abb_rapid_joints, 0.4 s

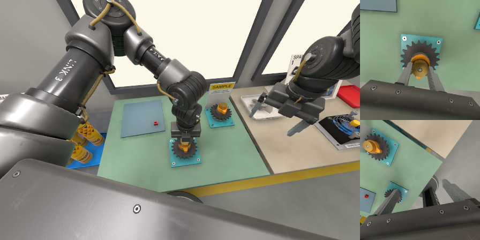R joints 139 29 -128 128 -56 28 -152, 420 -221 1106, 0 0 -100, -42 -91 0, 110. L joints 107 3 -115 123 -61 2 40, 380 52 934, 0 0 -100, 24 -97 0, 39. Torso joints 749. Camera 122 16 1436, 59 13 -80, 22 -98 0
T_ROB_R: MoveAbsJ [139.4,28.8,-127.5,127.8,-56.2,27.5,-152.0], vmax, fine, tool0;
T_ROB_R: g_MoveTo 110.0;
T_ROB_L: MoveAbsJ [106.9,2.7,-115.1,122.5,-60.9,1.9,40.2], vmax, fine, tool0;
T_ROB_L: g_MoveTo 38.5;
Set_torso [749.1];

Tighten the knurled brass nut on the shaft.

T_ROB_R: MoveAbsJ [139.3,28.8,-127.6,127.7,-56.2,27.5,-152.1], vmax, fine, tool0;
T_ROB_L: MoveAbsJ [108.3,2.1,-117.0,122.6,-58.4,2.2,-13.3], vmax, fine, tool0;
T_ROB_L: g_MoveTo 28.8;
